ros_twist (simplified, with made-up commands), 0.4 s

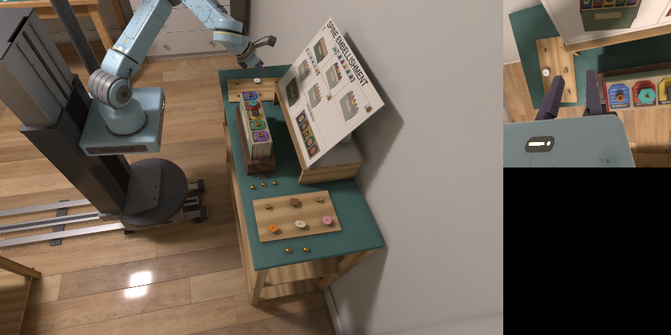R 600 3 1032, 62 7 -78, 11 -99 -1, 35. Base. Camera 459 -832 1670, 8 55 -83, 99 -9 4

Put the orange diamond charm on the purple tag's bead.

twist: {linear: {x: 0.016, y: -0.215, z: 0.029}, angular: {x: 0.01, y: -0.05, z: 0.46}}
gripper: {position: 0.035}
cmd_vel: {linear: {x: 0.000, y: 0.000}, angular: {z: 0.000}}
